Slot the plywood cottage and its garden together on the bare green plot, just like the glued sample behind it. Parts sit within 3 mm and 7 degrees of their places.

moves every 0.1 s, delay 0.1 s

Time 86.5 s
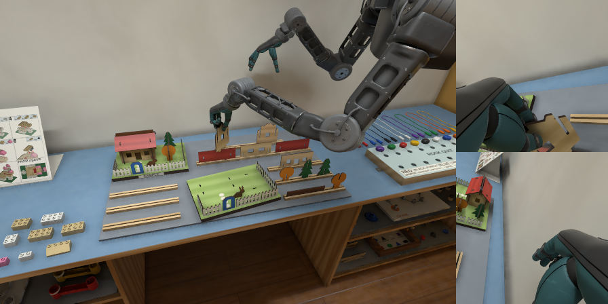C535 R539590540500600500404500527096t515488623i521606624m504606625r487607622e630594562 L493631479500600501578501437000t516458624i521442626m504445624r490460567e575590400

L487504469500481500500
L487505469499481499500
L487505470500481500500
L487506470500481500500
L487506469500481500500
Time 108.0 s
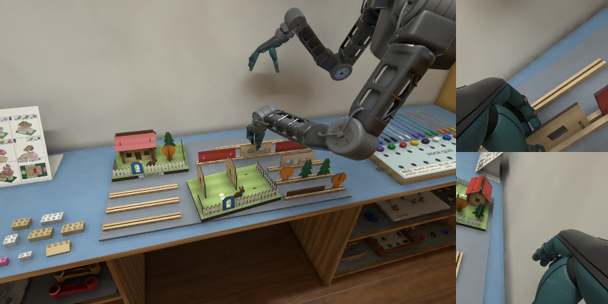C535 R539590540500600500404500527096t515488623i521606624m504606625r487607622e631594562 L530660492499600500523500403020t515471624i524436625m506436625r490460567e578590393

hold
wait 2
Lt500493500i498503500m498505499
hold
Lt500493500i498503500
Lt501491499i499503500m499505499
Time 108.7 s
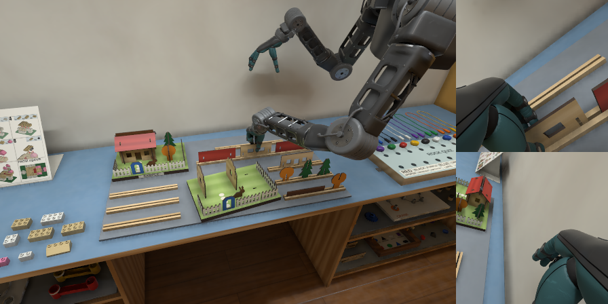C535 R539590540500600500404500527096t515488623i521606624m504606625r487607622e631594562 L530662492499600500523500403011t515465624i522439625m504440624r490460567e579591394

Li500503500m500505499
Lt501494499i500504500m500505499
Lt501495499i500505499m500505499
Lt501493498i500505499
Lt501490497i499506498m500506498
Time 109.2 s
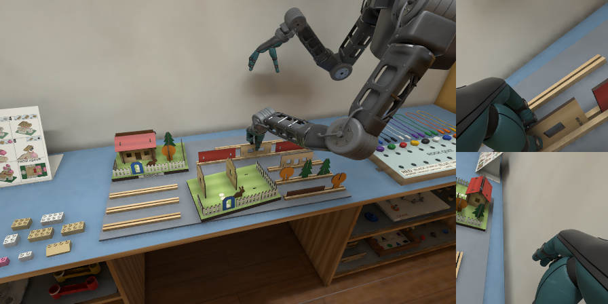C535 R539590540500600500404500527096t515488623i521606624m504606625r487607622e631594562 L530662492499600500523500403001t516460624i521443625m504444624r490460567e579591394

Lt500490496i499506498m501507497
Lt500489496i499507497m501507496
Lt500488495
L500499500
L500491500
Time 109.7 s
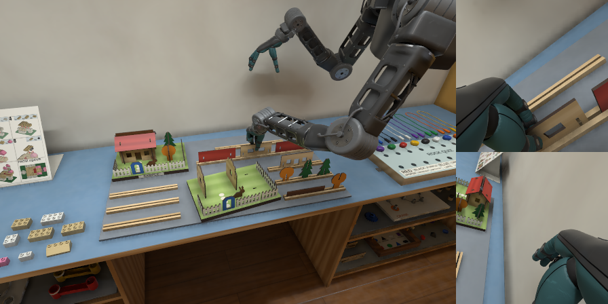C535 R539590540500600500404500527096t515488623i521606624m504606625r487607622e631594562 L530662492499600500523500403000t515460624i521445624m504445624r490460567e579591394

L500482500
L497471498
L494463494
L486459487
L478460480500499499500
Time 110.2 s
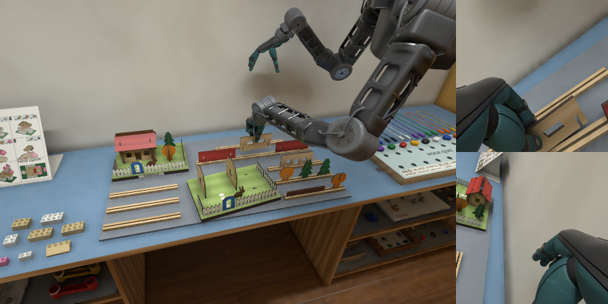C535 R539590540500600500404500527096t515488623i521606624m504606625r487607622e631594562 L528648491499600500523500403000t516459624i521445624m504446623r490460567e577589390

L471466473
L466472469500499499500
L463479467
L462484466500499499500
L462488465500499499500
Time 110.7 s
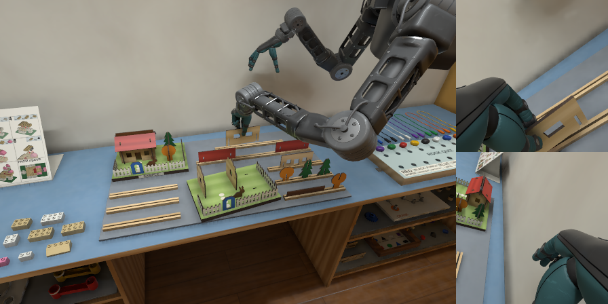C535 R539590540500600500404500527096t515488623i521606624m504606625r487607622e631594562 L512632475500600500524500403000t516459624i521445624m504446623r490460567e570581381

L461490464
L460492464500499500500
L461494464500498500500
L464499467
L469505472
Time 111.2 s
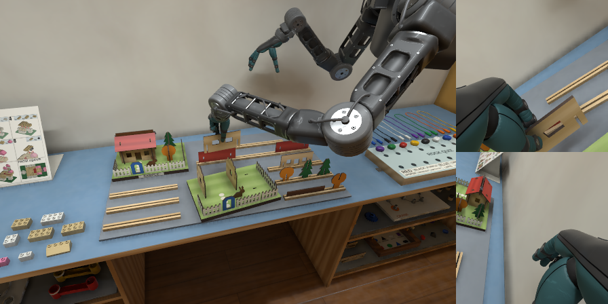C535 R539590540500600500404500527096t515488623i521606624m504606625r487607622e631594562 L491628455501600500527500404000t516459624i521445624m504446623r490460567e565574376

L480511483
L491512492
L498509497499499500500
hold
L500501500500500500500
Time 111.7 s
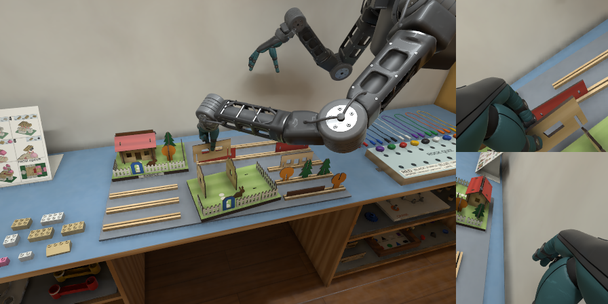C535 R539590540500600500404500527096t515488623i521606624m504606625r487607622e631594562 L484632449501600500527500404000t516459624i521445624m504446623r490460567e562573378

hold
hold
L500501500499499500500
L500502501
L500506501
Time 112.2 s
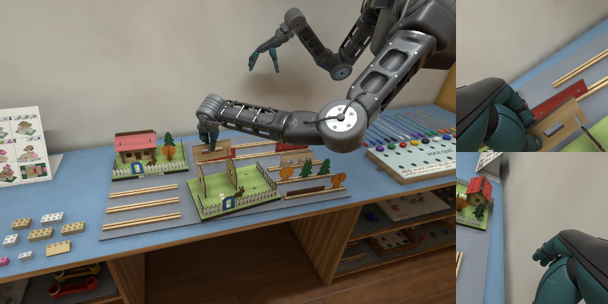C535 R539590540500600500404500527096t515488623i521606624m504606625r487607622e631594562 L484633449501600499528499404000t516459624i521445624m504446623r490460567e563573378

L500510500
L501510500
L501508500
L500509499
L500509499
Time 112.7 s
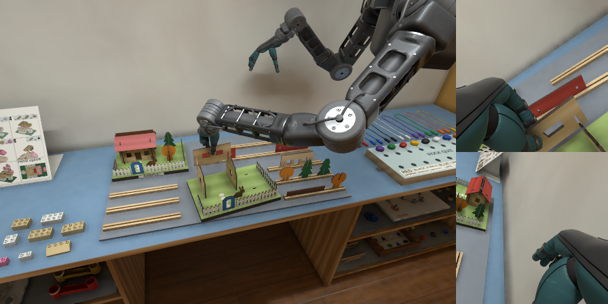C535 R539590540500600500404500527096t515488623i521606624m504606625r487607622e631594562 L484637449501600499528499404000t516459624i521445624m504446623r490460567e563574380

L500506500500499500500
hold
hold
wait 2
L500507500
L500513499499501500500
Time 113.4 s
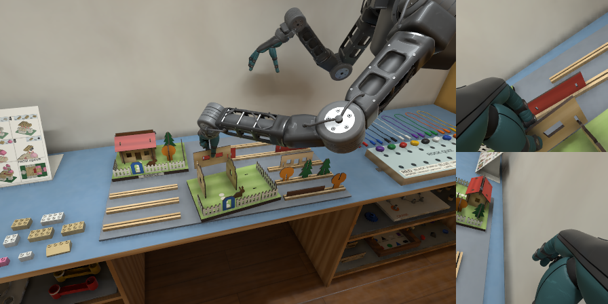C535 R539590540500600500404500527096t515488623i521606624m504606625r487607622e631594562 L484640449501600499529499404000t516459624i521445624m504446623r490460567e563575380

L501514499
L500509498
L500506498
L500504499
L500504500t499495499i500505499m500505498
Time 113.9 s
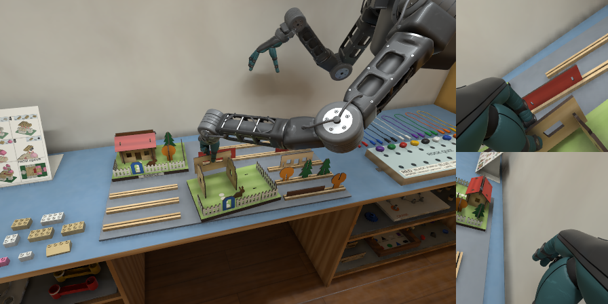C535 R539590540500600500404500527096t515488623i521606624m504606625r487607622e631594562 L484645448501600498528498404000t516459624i521445624m504446623r490460567e563576382

L500504500t499493498
L500505500t499490497
L500505501t500487495i500507497m500506497
L500506501t500485494
L500506500t500483493
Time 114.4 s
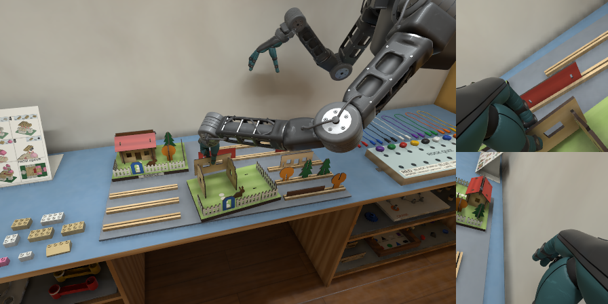C535 R539590540500600500404500527096t515488623i521606624m504606625r487607622e631594562 L484647448501600498528498404000t515460624i521445625m504446623r490460567e563577383

hold
hold
hold
hold
L499509500
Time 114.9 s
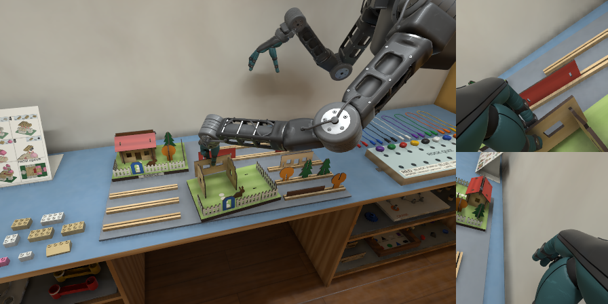C535 R539590540500600500404500527096t515488623i521606624m504606625r487607622e631594562 L484649448501600498528498404000t516459624i522445625m503446623r490460567e563577384

L499518500
L500521501
L500517500501500500500
L500510500
hold
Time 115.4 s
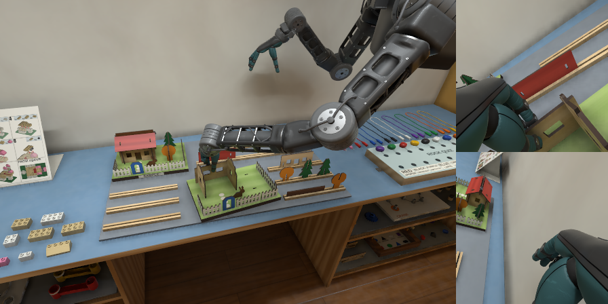C535 R539590540500600500404500527096t515488623i521606624m504606625r487607622e631594562 L484657448502600499528499404000t516459624i522445625m503446623r490460567e563579388

hold
Lt500488495i499505498m501504498
Lt500496499i500502500m500501500
Lt500501500i500499500m500499500
L500499499t500503500i500497500m499497500
L500492499t500505500i500495500m499495500
L500482500t499510500i501491500m501490501
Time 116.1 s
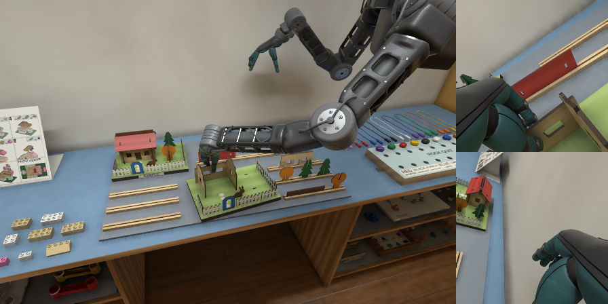C535 R539590540500600500404500527096t515488623i521606624m504606625r487607622e631594562 L484657448502600499528499404004t516462624i522442625m503444624r490460567e563579389

L502470501i501494500m502493501
L507463502t500506500i501497500m502496501
L519465505t500502500m502499501
L533474509
L545487513500501500500i501500500e518498474
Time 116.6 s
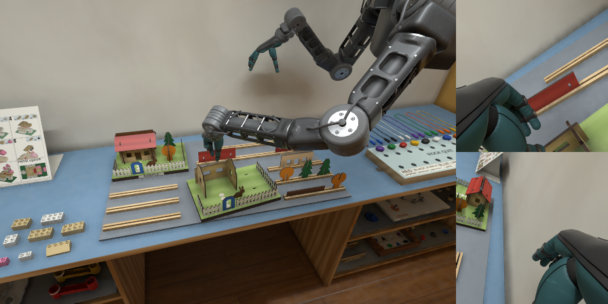C535 R539590540500600500404500527096t515488623i521606624m504606625r487607622e631594562 L492640450501600499528499404020t515471624i523436625m506436625r490460567e567576377

L551497515
L553503515
L553506515501501500500
L553506515501502500500
L554506515
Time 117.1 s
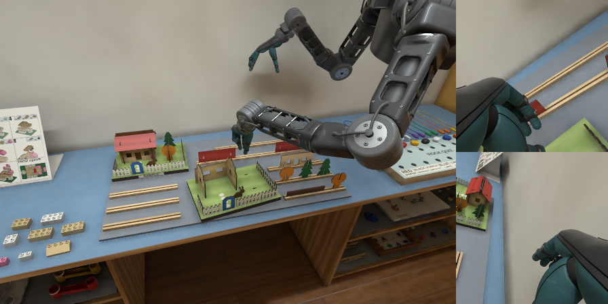C535 R539590540500600500404500527096t515488623i521606624m504606625r487607622e631594562 L517640458500600499527499404020t515471624i524436625m506436625r490460567e577577368

L553506515500501500500
L553506515500501500500
L553506515500502500500
L554506515
L554507515
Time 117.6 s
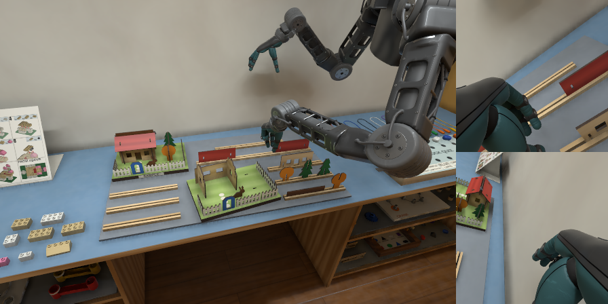C535 R539590540500600500404500527096t515488623i521606624m504606625r487607622e631594562 L545643466500600499524499403020t515471624i524436625m506436625r490460567e589580364

L552508514500501500500
L548513513
L542519512500501500500
L527525508
L512528503
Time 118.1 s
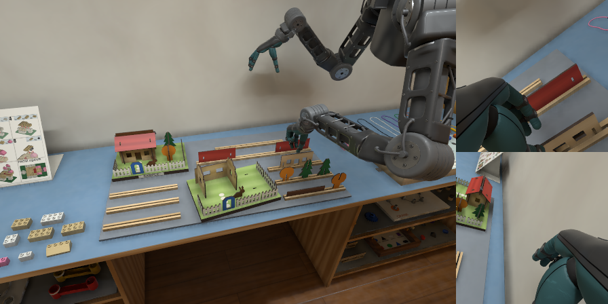C535 R539590540500600500404500527096t515488623i521606624m504606625r487607622e631594562 L570651474500600500523500403020t515471624i524436625m506436625r490460567e603585366

L502526500
L500520500
L500511500
hold
hold
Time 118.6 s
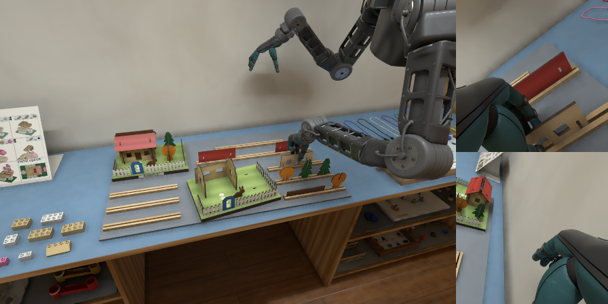C535 R539590540500600500404500527096t515488623i521606624m504606625r487607622e631594562 L572661474500600499523500403020t515471624i524436625m506436625r490460567e605587369

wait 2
Lt500494500i498503500m498504500
Lm498505499
Lt500493500i498503500m499505499
Lt501492499i499503500m500506498
Lt501492499i499503500m500505499
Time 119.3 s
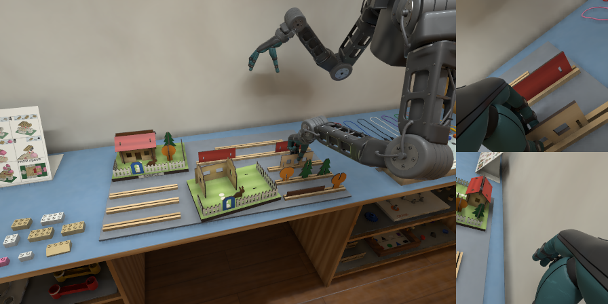C535 R539590540500600500404500527096t515488623i521606624m504606625r487607622e631594562 L572661474500600499523499403008t515463624i522439625m504441624r490460567e605587369

Li500504500m500505499
Lt501495499i500504499m500505498
Lt501493498i500505499m500506498
Lt501490497i499505498m500506497
Lt501488496i499505499m500506497
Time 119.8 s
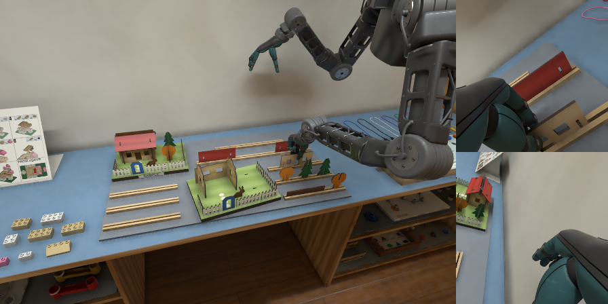C535 R539590540500600500404500527096t515488623i521606624m504606625r487607622e631594562 L572661474500600499523499403001t516460624i521444625m504445624r490460567e605587369

Lt501487496i499505499m500507497
Lt501485495
Lt501485494i500507497m501507496
hold
L499501500
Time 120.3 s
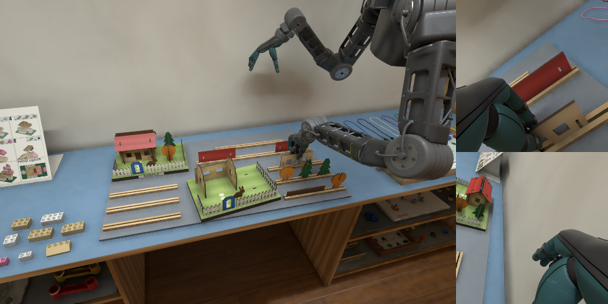C535 R539590540500600500404500527096t515488623i521606624m504606625r487607622e631594562 L572661474500600499523499403000t515459624i521444625m504444624r490460567e605587369

hold
L499500500t499497499i499506498m500506498
Lt499496498
Lt499494498
Lt500490496i500507497m501506497
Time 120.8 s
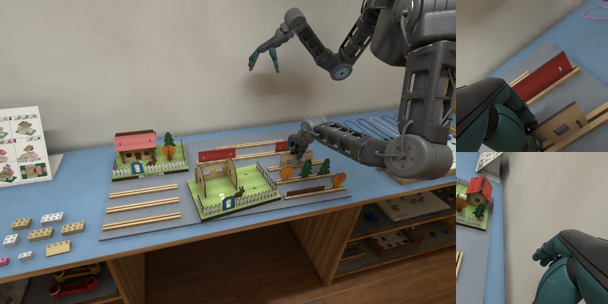C535 R539590540500600500404500527096t515488623i521606624m504606625r487607622e631594562 L571661474500600499523499403000t515461624i521446624m504446624r490460567e605587369

L500496500t500486495i500507497m501507496
L500487500t501484494
L498475498
L493465496
L483460492
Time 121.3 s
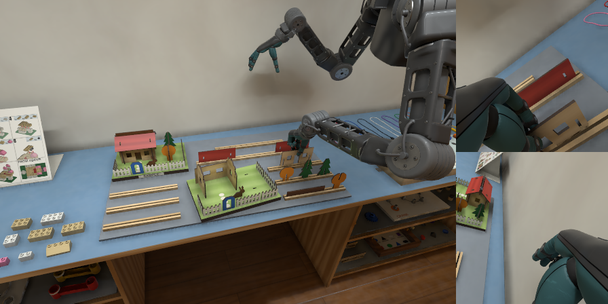C535 R539590540500600500404500527096t515488623i521606624m504606625r487607622e631594562 L571653473500600499523499403000t515460624i521446624m504446623r490460567e604586367

L473460486
L464464480
L458471477500499499500
L455476476e479480485
L454481475
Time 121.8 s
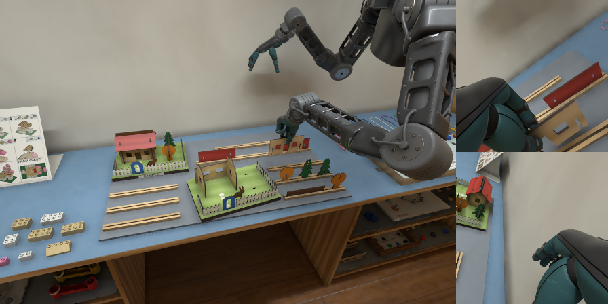C535 R539590540500600500404500527096t515488623i521606624m504606625r487607622e631594562 L554635464500600500524500403000t515460624i521446624m504446623r490460567e594577359

L453484474500499500500
L452486474
L451488474500499500500
L451489474500499499500
L451491473500499499500
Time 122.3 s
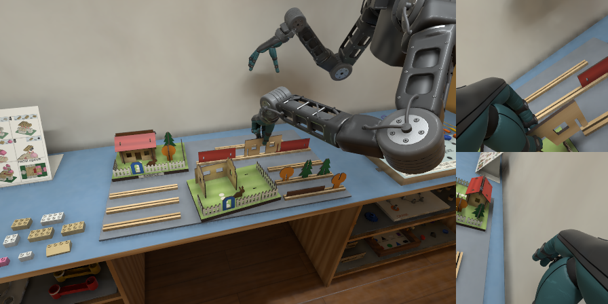C535 R539590540500600500404500527096t515488623i521606624m504606625r487607622e630594562 L526626448501600500525499403000t515460624i521446624m504446623r490460567e582566353

L451492473500499500500
L451495473500499500500
L451498474500499500500
L454504475500499500500
L459512478500499500500
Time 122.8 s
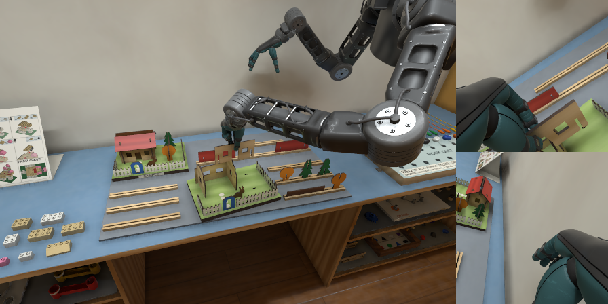C535 R539590540500600500404500527096t515488623i521606624m504606625r487607622e630594562 L502624435502600500526500404000t515460624i521446624m504446623r490460567e576565356

L469517483
L484519491
L495515497
hold
hold
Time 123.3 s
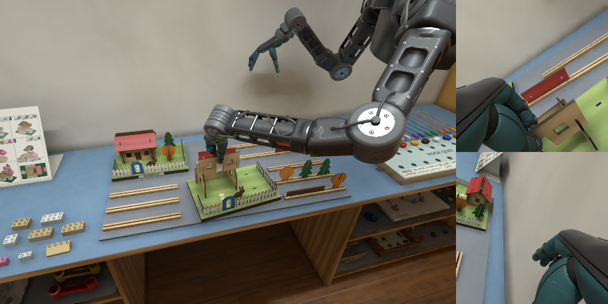C535 R539590540500600500404500527096t515488623i521606624m504606625r487607622e630594562 L492632429502600500527500404000t515460624i521446624m504446623r490460567e571568363

hold
L500500500
L500500501499499500500
L500501501499498500500
L500501501498498500500
L501502501498498500500
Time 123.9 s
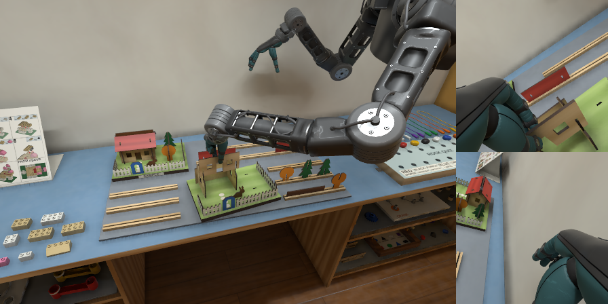C535 R539590540500600500404500527096t515488623i521606624m504606625r487607622e630594562 L492632429502600499529499404000t515460624i521446624m504446623r490460567e571568363

L500503502499498500500
L500507501
L500509500
L500508500
L500508500
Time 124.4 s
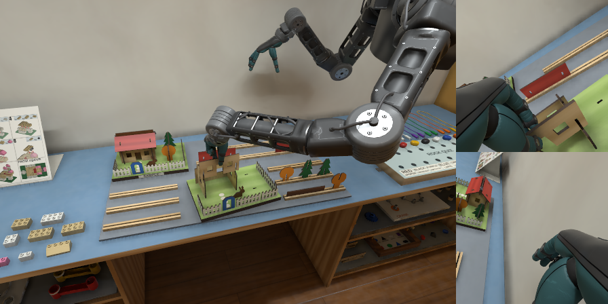C535 R539590540500600500404500527096t515488623i521606624m504606625r487607622e630594562 L492635429502600498531497405000t515460624i521446624m504446623r490460567e571569363

L500509501
L500508501
L500504500
hold
hold
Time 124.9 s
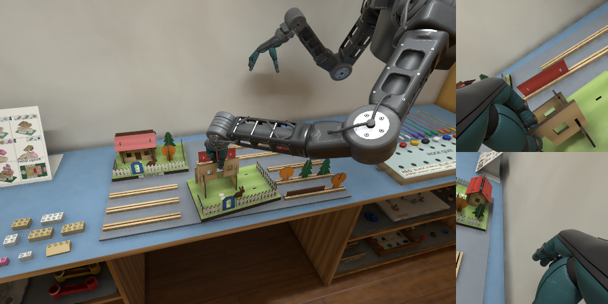C535 R539590540500600500404500527096t515488623i521606624m504606625r487607622e630594562 L492638430502600498531497405000t515460624i521446624m504446623r490460567e572571365

hold
L500507500
L500514500499500500500
L500514501
L499509502
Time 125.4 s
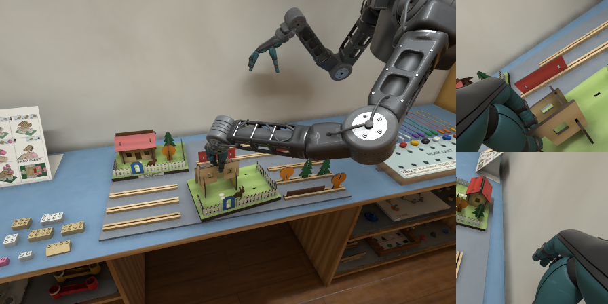C535 R539590540500600500404500527096t515488623i521606624m504606625r487607622e630594562 L492642429502600497531496405000t515460624i521446624m504446623r490460567e572571366

L499505501
L499504501
L500504501
L500504500
L500505500
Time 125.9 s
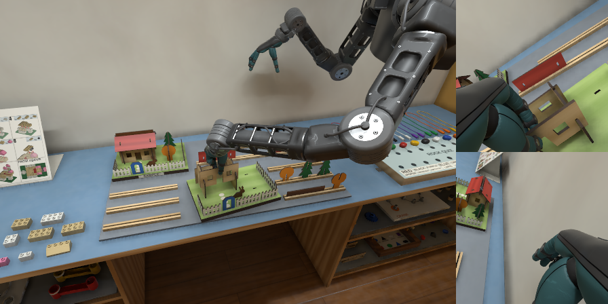C535 R539590540500600500404500527096t515488623i521606624m504606625r487607622e630594562 L491645430502600497531496405000t515460624i521446624m504446623r490460567e571573368

L500506500
L500506499
L501506499
hold
L500501500
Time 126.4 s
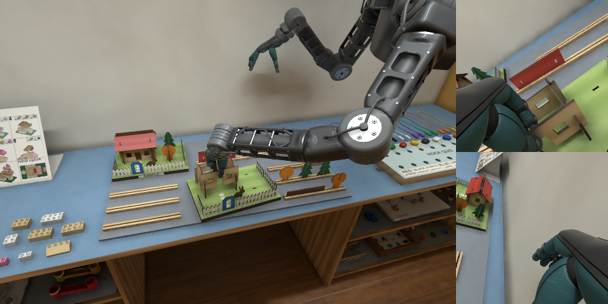C535 R539590540500600500404500527096t515488623i521606624m504606625r487607622e630594562 L492648430502600497531496405000t515460624i521446624m504446623r490460567e571574369

hold
hold
L500509500
L500517500
L500520500
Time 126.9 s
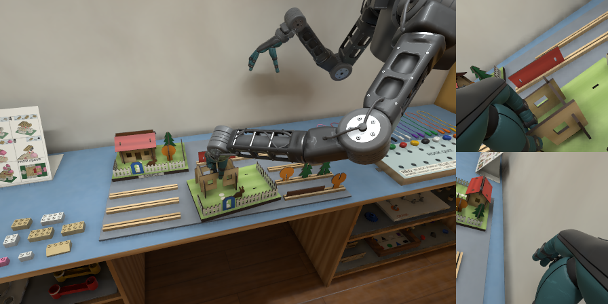C535 R539590540500600500404500527096t515488623i521606624m504606625r487607622e630594562 L491651430502600497531496405000t515460624i521446624m504446623r490460567e571574369

L500517500
L500510500
hold
hold
Lt499497499i500504499m500503499
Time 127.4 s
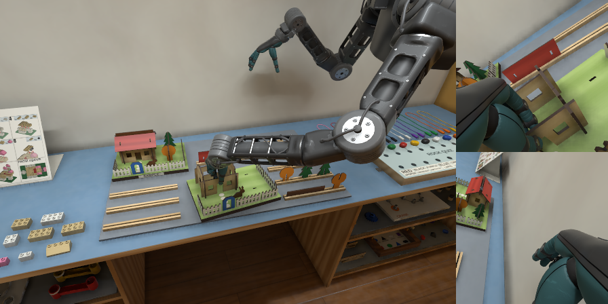C535 R539590540500600500404500527096t515488623i521606624m504606625r487607622e630594562 L492656430502600497531496405000t516460624i521446624m504446623r490460567e571577373

Lt500499500i500501500m500501500
Lt500501500i500499500m500499500
L500499500t500502500i500497500m500497500
L500492500t500504500i500495500m500495500
L500482500t500509500i501491501m501491501
L503470501501501500500t500508500i501494501m501493501
L509464503i502496500
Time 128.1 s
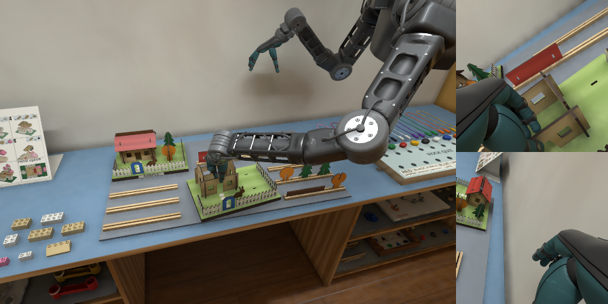C535 R539590540500600500404500527096t515488623i521606624m504606625r487607622e630594562 L492651430502600497531496405014t516467624i522438625m505439624r490460567e571576371

L523466507500501501500i501499500m501498501
L537473512500501502500i501499500
L548483516500501503500
L551490518500501503500
L552495520500501503500
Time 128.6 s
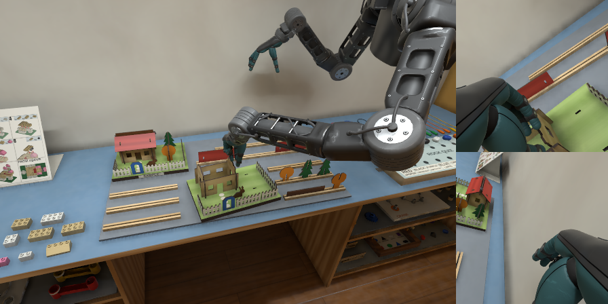C535 R539590540500600500404500527096t515488623i521606624m504606625r487607622e630594562 L511636437497600497529497404020t516471624i523436625m506436625r490460567e581568356

L551499522500501503500
L550501525500501504500
L548502528500501504500
L545503532500501504500
L542504535499502505500
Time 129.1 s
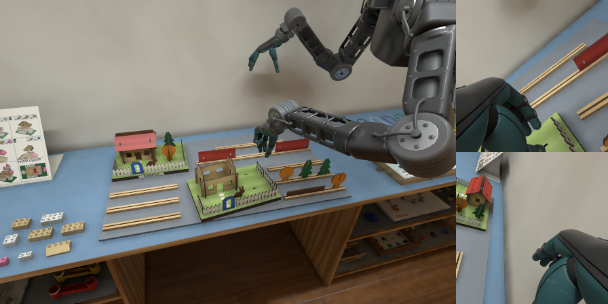C535 R539590540500600500404500527096t515488623i521606624m504606625r487607622e630594562 L535637449491599496528499404020t516471624i523436625m506436625r490460567e590569352

L540506538499502506500
L538506540499501506500
L536507542499501506500
L534508544499501506500
L532509544499501506500
